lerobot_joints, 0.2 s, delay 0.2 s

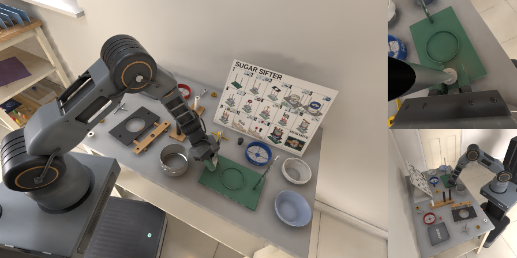R joints 49 51 106 -82 45 148, 266 -436 56, -41 -60 -69, -82 57 0, 21. Torso joints 509. Base. Camera -121 -384 741, 62 6 -78, 15 -99 5
{"j1.pos": 48.7, "j2.pos": 51.2, "j3.pos": 106.0, "j4.pos": -81.8, "j5.pos": 45.3, "j6.pos": 148.3, "grip.pos": 22, "t1.pos": 509.4, "forward.pos": 0.0, "left.pos": 0.0, "turn_left.pos": 0.0}

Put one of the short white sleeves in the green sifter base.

{"j1.pos": 48.8, "j2.pos": 51.2, "j3.pos": 106.0, "j4.pos": -81.8, "j5.pos": 45.3, "j6.pos": 148.3, "grip.pos": 43, "t1.pos": 509.2, "forward.pos": 0.0, "left.pos": 0.0, "turn_left.pos": 0.0}
